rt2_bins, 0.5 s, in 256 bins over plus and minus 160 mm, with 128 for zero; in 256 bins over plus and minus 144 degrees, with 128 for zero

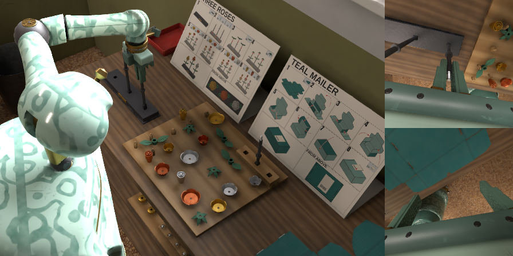R 521 -355 226, 0 0 -100, 0 -100 0, 110. L 331 573 167, 1 0 -100, 32 -95 0, 9. Base. Camera 161 -558 1127, 20 65 -73, 95 -30 -1

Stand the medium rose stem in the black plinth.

0 128 128 128 128 128 128 0 127 128 118 128 128 128 255 128 128 128
